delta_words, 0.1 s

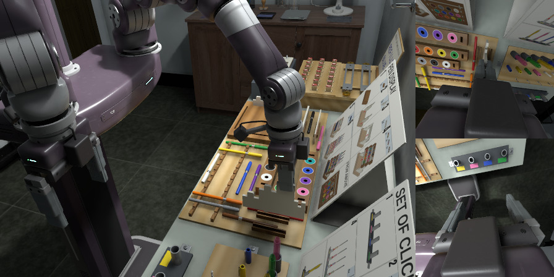R -235 365 400, 0 100 0, -35 0 -94, 94. L 134 508 556, 9 100 -4, -37 -1 -93, 5. Base. Camera 1459, -4 56 83, 100 8 0

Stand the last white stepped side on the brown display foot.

R away 1 tipaway 0 L right 13 up 15 away 53 tipaway 0 close 5 B500500500
